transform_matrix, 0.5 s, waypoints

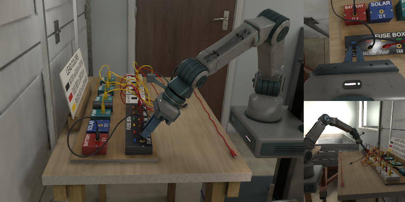R 618 410 850, 57 1 -82, 1 -100 0, 11. Base. Camera 672 1223 1266, -8 -93 -36, -100 7 3
matrix: 0.820 0.007 0.572 0.618 0.004 -1.000 0.006 0.410 0.572 -0.003 -0.820 0.850; gripper: 0.011
base: 0.000 0.000 0.000

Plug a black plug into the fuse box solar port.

matrix: 0.825 0.007 0.565 0.618 0.005 -1.000 0.004 0.409 0.565 0.000 -0.825 0.833; gripper: 0.000
